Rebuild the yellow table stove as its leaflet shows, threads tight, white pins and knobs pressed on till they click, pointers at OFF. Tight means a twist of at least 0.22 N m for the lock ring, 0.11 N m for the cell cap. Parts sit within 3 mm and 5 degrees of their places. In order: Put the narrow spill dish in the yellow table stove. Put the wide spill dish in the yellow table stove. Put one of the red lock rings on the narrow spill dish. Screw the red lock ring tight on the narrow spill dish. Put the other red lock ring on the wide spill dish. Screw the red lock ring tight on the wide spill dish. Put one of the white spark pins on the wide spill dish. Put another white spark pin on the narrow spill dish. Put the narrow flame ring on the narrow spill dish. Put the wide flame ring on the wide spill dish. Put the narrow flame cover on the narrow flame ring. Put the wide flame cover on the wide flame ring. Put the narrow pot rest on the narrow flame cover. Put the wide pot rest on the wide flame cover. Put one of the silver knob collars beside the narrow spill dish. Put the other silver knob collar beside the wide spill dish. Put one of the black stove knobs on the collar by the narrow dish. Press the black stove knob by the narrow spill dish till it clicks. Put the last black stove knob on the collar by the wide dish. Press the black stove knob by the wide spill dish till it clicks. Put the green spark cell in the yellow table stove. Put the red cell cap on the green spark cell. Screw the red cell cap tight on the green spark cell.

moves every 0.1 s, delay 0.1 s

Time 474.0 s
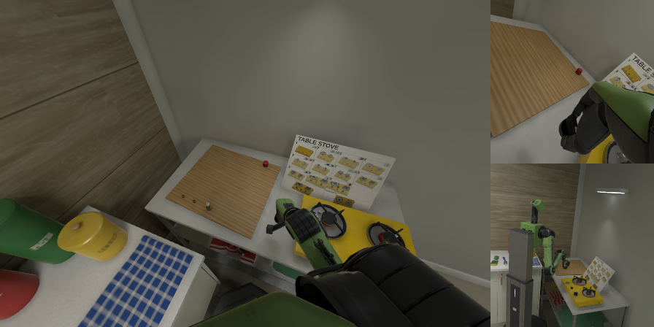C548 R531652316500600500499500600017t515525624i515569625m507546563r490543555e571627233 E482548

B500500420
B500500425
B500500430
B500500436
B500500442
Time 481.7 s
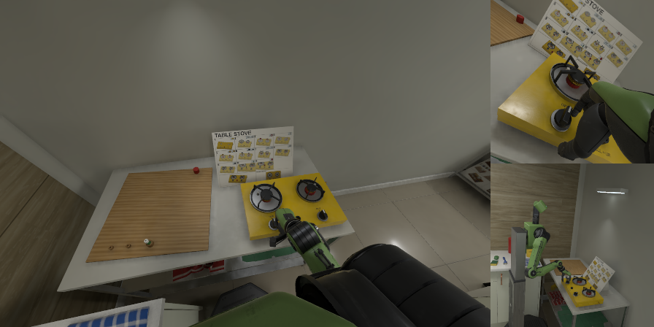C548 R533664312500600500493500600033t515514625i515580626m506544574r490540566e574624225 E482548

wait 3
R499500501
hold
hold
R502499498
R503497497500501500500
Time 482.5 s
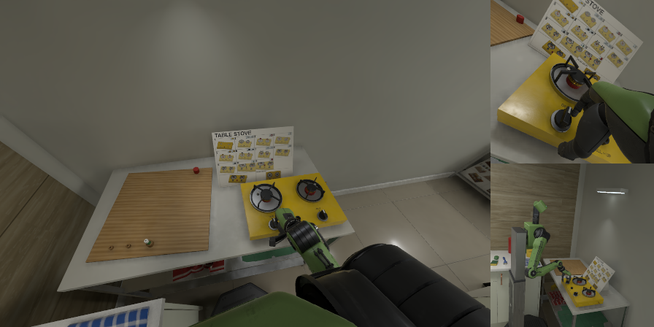C548 R533664313500600500493500600033t515514625i515580626m506544574r490540566e573624225 E482548

R503493498
R500490499500501500500
R497489499
R496490498
R497493498
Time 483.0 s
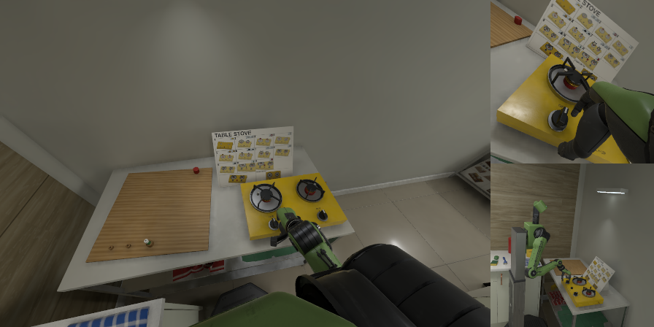C548 R533661312500600500494500600033t515514625i515580626m506544574r490540566e575623226 E482548

hold
hold
hold
R495501496500497500500
R490502492500495500500
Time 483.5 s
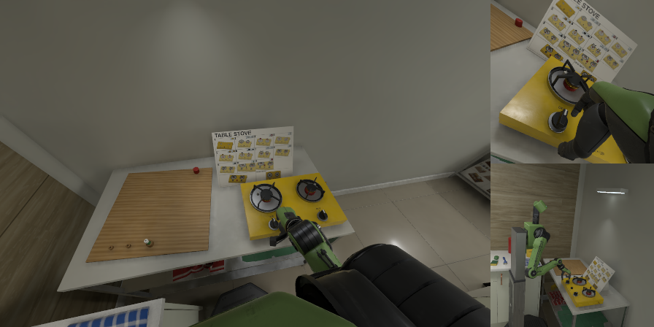C548 R532659311500600500494500600033t515514625i515580626m506544574r490540566e574624226 E482548

R492503493500496500500
R497504497500498500500
R500505500
R500505500
R500505499500499500500
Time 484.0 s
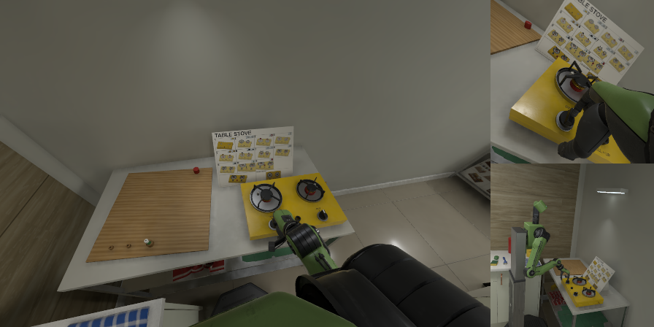C548 R530661309500600500489500599033t515514625i515580626m506544574r490540566e571624222 E482548

R500506497
hold
R501506498i500499500
hold
Ri501498500
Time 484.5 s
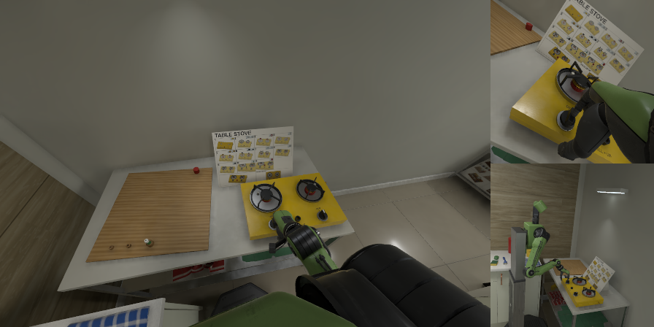C548 R530661309499600502488498599033t515514625i515581625m506544574r490540566e572623222 E482548

R500506498498500499500
R501507498
R501508497i500497500
R501509497
R501510497
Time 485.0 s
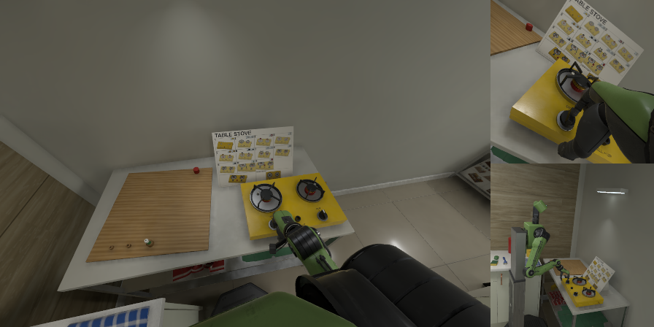C548 R530661309499600502487498599033t515514625i515581625m506544574r490540566e572623221 E482548

R501510497497500499500
Ri501496501
hold
hold
R501503500497501499500
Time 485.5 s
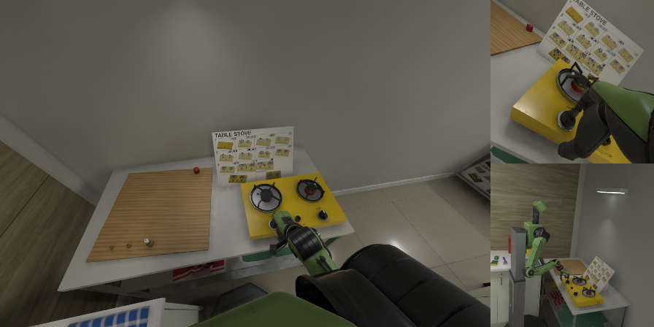C548 R530662309499600503487497599033t515514625i515579626m506544574r490540566e573623221 E482548

R500497501497502499500
R499490502497502499500
R499483501498502500500
R499479499499503500500i500502500
R499478499500503500500
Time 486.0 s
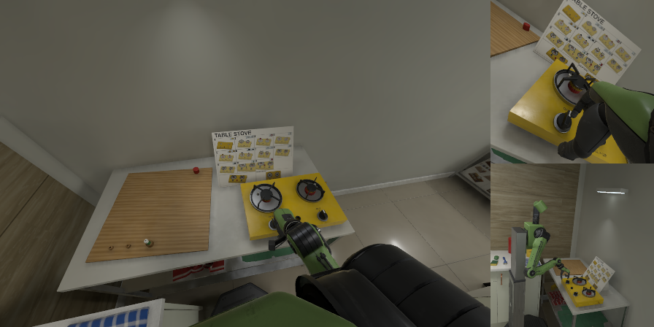C548 R530658309500600500490500599031t515514625i516577626m506544574r490540566e572624223 E482548

R500485500
hold
hold
hold
hold
B500500506
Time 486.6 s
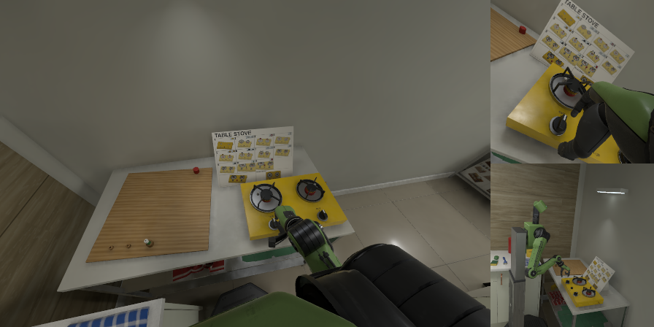C548 R530652309500600500492500600032t515514625i516579626m506544574r490540566e572625225 E482548

B500500516
B500500528
R499500501 B500500539
B500500549
B500500559
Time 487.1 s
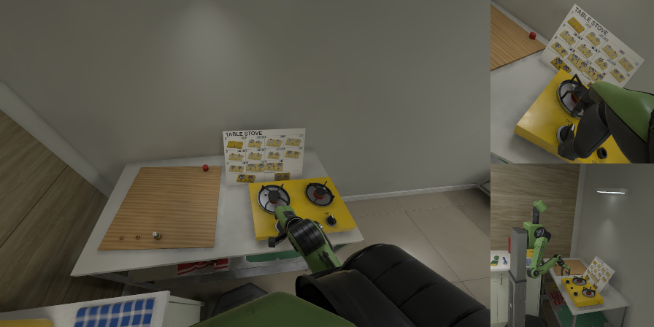C548 R530652309499600500492500600032t515514625i516579626m506544574r490540566e572625224 E482548

R499500500 B500500566
B500500573
B500500578
R499500500 B500500582
B500500583
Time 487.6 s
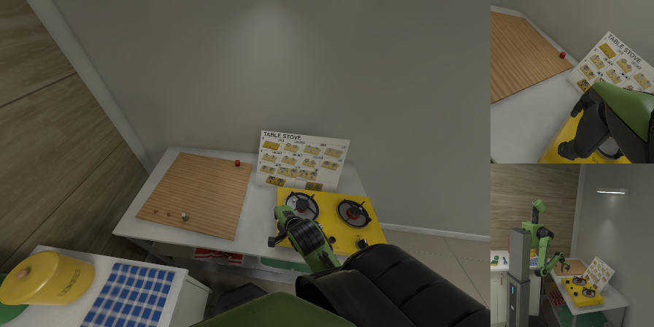C548 R530652309499600500492500600032t515514625i516579626m506544574r490540566e572625226 E482548

B500500583
B500500581
B500500578
B500500573
B500500566
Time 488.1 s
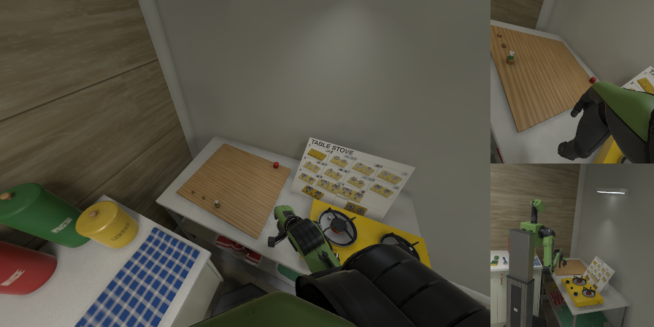C548 R530652309499600500492500600032t515514625i516579626m506544574r490540566e572625224 E482548

B500500559
B500500550
B500500539
B500500528
R501500499 B500500516
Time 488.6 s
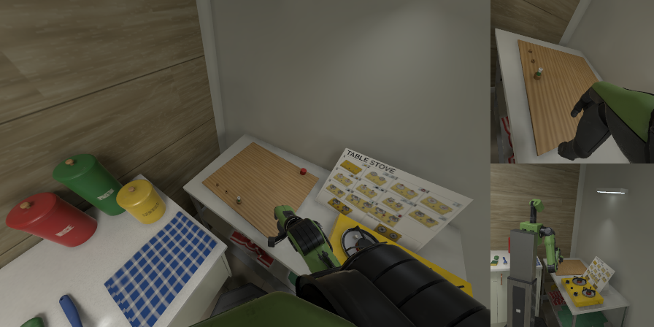C548 R530652309499600500492500600032t515514625i516579626m506544574r490540566e572625225 E482548

hold
hold
hold
hold
hold
R493500508500499500500t500507500i500494500
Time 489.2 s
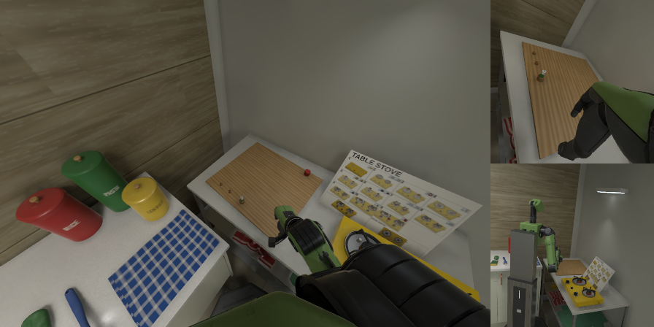C548 R530652309499600500492500600032t515514625i516579626m506544574r490540566e572625225 E482548

R485500517500497500500t500512500
R477499527500496500500i499494500
R472500533500494500500t500505499i499493499
R467500538500492500500t500503499i500493499
R465500540500491500500t501513497i502483496m501500498r500500498
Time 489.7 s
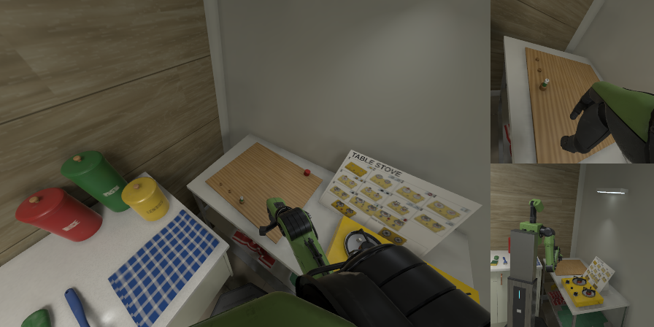C548 R522652319499600500487500599018t515525625i515572626m506544574r490540566e558632234 E482548

R464499542500490500500t500503499i500495499m501500500r500500501
R463500543500490500500t501511497i501489497m500500498r500500498
R464501542500490500500t499493502i499508502m500500502r500500501
R466502539500491500500i499507502r500500501
R471509532501493500500t499492502m500500502
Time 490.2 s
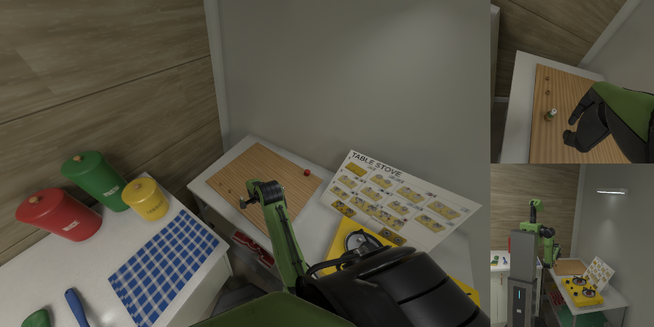C548 R503652340500600499470501595003t516533622i516559623m506543572r490540564e535635256 E482548

R477516525501495500500
R488523514
R495525506
R500523500
R500518499
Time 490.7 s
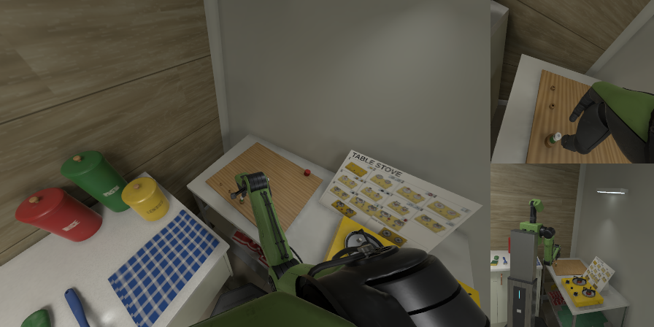C548 R494661351500600499462501593015t515526624i515568626m506543574r490540566e528633264 E482548

R500510499
R500504500
hold
hold
R500506500
